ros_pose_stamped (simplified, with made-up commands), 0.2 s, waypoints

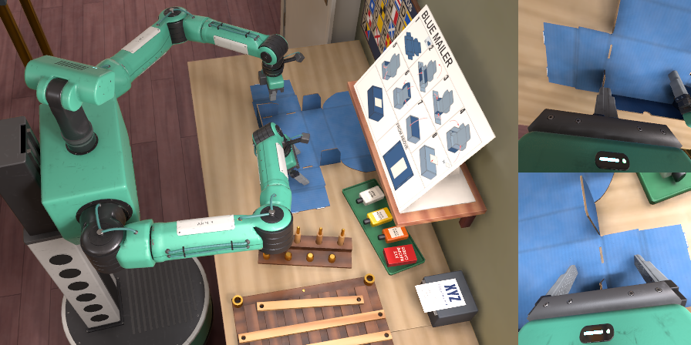R 652 44 878, 52 -2 -86, -4 -100 0, 110. L 619 283 964, 0 0 -100, -2 -100 0, 0. Base. Camera 291 -954 2373, 12 55 -82, 97 -23 -1
right_pose: {position: {x: 0.6515, y: 0.0441, z: 0.8780}, orientation: {x: 0.963, y: -0.021, z: 0.267, w: 0.005}}
right_gripper: {position: 0.1098}
left_pose: {position: {x: 0.6191, y: 0.2834, z: 0.9639}, orientation: {x: 1.000, y: -0.010, z: -0.001, w: 0.001}}
left_gripper: {position: 0.0000}
base: {forward: 0.0000, left: 0.0000, turn_left: 0.000}

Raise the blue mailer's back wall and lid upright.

right_pose: {position: {x: 0.6515, y: 0.0441, z: 0.8630}, orientation: {x: 0.963, y: -0.017, z: 0.268, w: 0.000}}
right_gripper: {position: 0.1100}
left_pose: {position: {x: 0.6563, y: 0.2828, z: 0.9825}, orientation: {x: 1.000, y: -0.010, z: -0.001, w: 0.001}}
base: {forward: -0.0002, left: 0.0000, turn_left: 0.001}
